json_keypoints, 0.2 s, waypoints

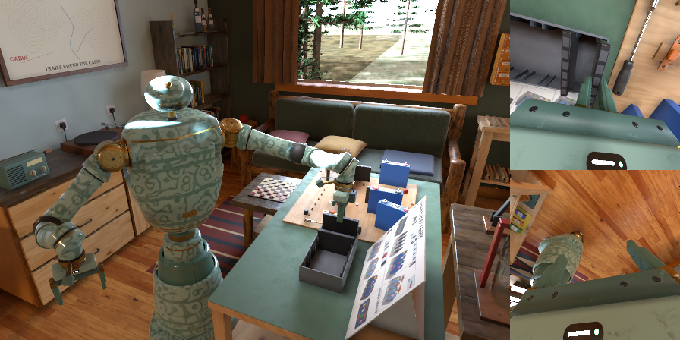R 374 -430 50, -9 0 -100, 0 -100 0, 110. L 564 435 120, 0 0 -100, -54 84 0, 14. Base. Camera 1326 -372 802, -79 46 -41, 51 86 -2
{"right": {"points": [384.8, -429.3, 169.4, 373.8, -364.7, 49.7, 373.9, -494.7, 50.1]}, "left": {"points": [563.8, 435.3, 240.2, 554.6, 449.5, 120.2, 573.0, 421.0, 120.2]}, "base": [0.0, 0.0, 0.000]}

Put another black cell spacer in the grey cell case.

{"left": {"points": [563.2, 435.7, 234.7, 558.0, 444.0, 114.7, 568.8, 427.2, 114.7]}}
